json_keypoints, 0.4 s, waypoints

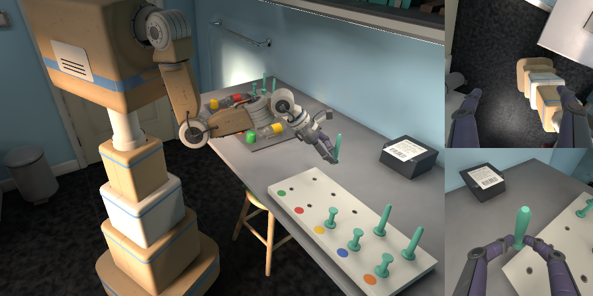R 227 -711 102, 27 -65 -71, -92 -38 0, 12, tips 0 -15 145, 0 14 147. L 272 214 200, 0 0 -100, 0 -100 0, 126, tips 0 75 146, 0 -74 147. Base. Camera -563 -919 671, 64 52 -57, 61 -79 -4
{"right": {"points": [194.8, -632.9, 187.2, 241.8, -705.0, 102.0, 212.3, -717.3, 102.1], "thumb": [0.0, -14.7, 145.0], "index": [0.0, 13.9, 146.7]}, "left": {"points": [272.2, 214.6, 320.0, 271.9, 141.4, 200.1, 271.8, 287.5, 199.9], "thumb": [0.0, 74.6, 146.0], "index": [0.0, -74.0, 146.6]}, "base": [0.0, 0.0, 0.000]}

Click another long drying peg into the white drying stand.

{"right": {"points": [138.6, -702.5, 166.7, 164.3, -783.9, 81.9, 144.7, -787.7, 81.9], "thumb": [0.0, -4.0, 140.8], "index": [0.0, -4.3, 138.1]}, "left": {"points": [272.2, 214.3, 320.0, 271.9, 141.2, 200.0, 271.9, 287.3, 200.0]}, "base": [0.0, 0.1, 0.000]}
